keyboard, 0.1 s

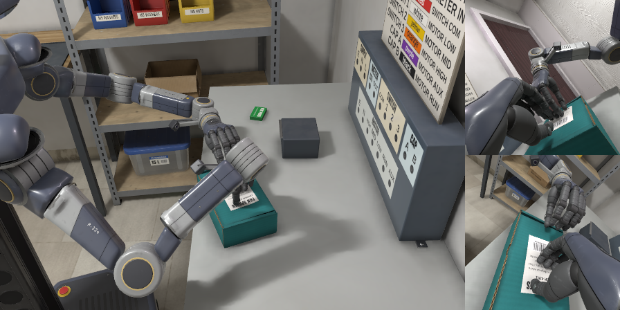R -24 729 788, -4 100 2, -8 -2 100, 28, tips 15 25 124, 21 68 126, 4 67 125, -12 69 122, -27 71 109. L -56 705 890, 27 57 -77, -19 82 54, 20, tips 15 -29 124, 21 -64 125, 4 -64 125, -13 -65 122, -27 -67 109. Base. Camera 1614, -3 61 79, 100 4 0

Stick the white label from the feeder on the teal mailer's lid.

R> z3 L> a1 w1 x1
